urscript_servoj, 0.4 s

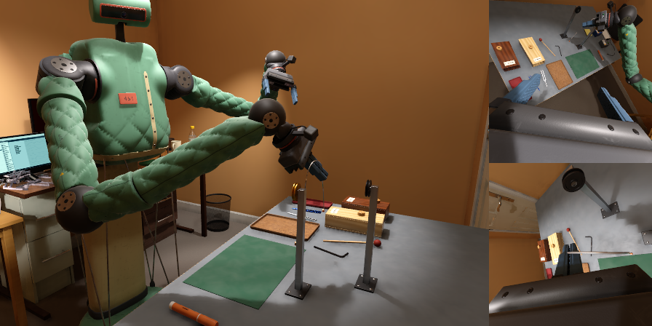R joints 50 19 -40 93 -127 75 46, 918 28 252, 42 56 -71, 15 -82 -56, 1. L joints 14 70 9 137 -89 73 23, 578 349 434, 51 -53 -67, -50 -82 27, 110. Torso joints 742. Camera 1287 -720 467, -62 75 -22, 77 64 0
servoj([0.8768, 0.3233, -0.6903, 1.6242, -2.2099, 1.3031, 0.7955]) # right
rq_move(252) # right
servoj([0.2435, 1.2135, 0.1649, 2.3890, -1.5558, 1.2755, 0.4100]) # left
rq_move(0) # left
set_torso([0.742])

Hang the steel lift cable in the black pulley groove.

servoj([0.9509, 0.2494, -0.7084, 1.4544, -2.2069, 1.2614, 0.7372]) # right
rq_move(247) # right
servoj([0.2420, 1.2135, 0.1681, 2.3911, -1.5554, 1.2759, 0.4111]) # left
